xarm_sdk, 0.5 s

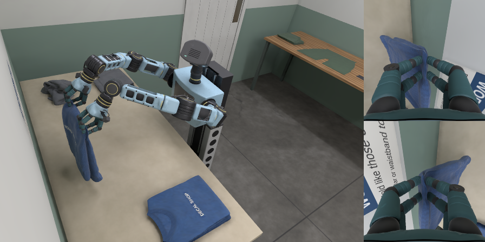R 702 -89 397, 62 1 -79, -79 -1 -62, 3, tips 20 -11 128, 19 8 127, -19 10 129, -19 -9 128. L 698 114 396, 62 1 -79, 79 1 62, 2, tips 17 10 128, 19 -9 127, -19 -9 128, -19 10 128. Base. Camera 854 953 1148, -48 -60 -64, -84 54 12
right.set_servo_cartesian([702.4, -89.1, 396.6, -142.0, -0.2, -89.1])
right.set_gripper_position(23)
right.move_thumb(19.9, -11.2, 128.1)
right.move_index(18.6, 8.0, 127.1)
right.move_middle(-18.6, 10.1, 128.6)
right.move_ring(-18.6, -9.3, 127.6)
left.set_servo_cartesian([697.9, 113.8, 396.1, 141.8, -0.2, 91.0])
left.set_gripper_position(18)
left.move_thumb(17.5, 10.0, 128.0)
left.move_index(18.6, -8.6, 127.1)
left.move_middle(-18.6, -9.3, 127.7)
left.move_ring(-18.6, 9.9, 128.2)
base.move(0.0, 0.0, 0.0)

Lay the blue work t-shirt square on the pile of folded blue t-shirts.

right.set_servo_cartesian([702.2, -90.4, 396.8, -141.9, -0.3, -89.0])
right.set_gripper_position(0)
right.move_thumb(18.8, 14.5, 112.3)
right.move_index(18.6, -26.5, 100.4)
right.move_middle(-18.6, -28.0, 98.6)
right.move_ring(-18.6, 26.0, 100.2)
left.set_servo_cartesian([698.0, 112.5, 396.7, 141.8, -0.1, 91.1])
left.set_gripper_position(0)
left.move_thumb(18.6, -15.9, 111.9)
left.move_index(18.6, 26.1, 100.3)
left.move_middle(-18.6, 26.5, 99.7)
left.move_ring(-18.6, -27.2, 99.6)
base.move(-12.8, 39.5, 0.1)
